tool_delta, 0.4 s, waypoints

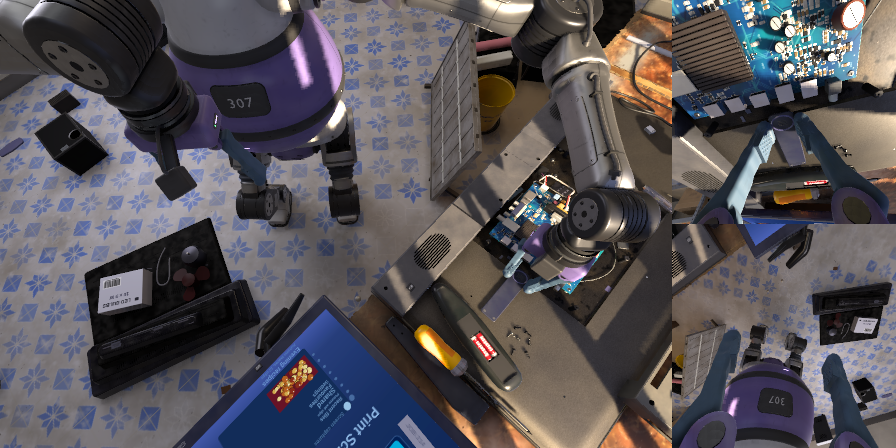R -196 365 228, 0 100 -1, -100 0 -2, 100. L 284 619 139, -15 98 -15, 70 0 -71, 26. Camera 663, -9 92 38, 100 9 0

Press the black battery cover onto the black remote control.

R488519518502505477484 L480491443501500504497
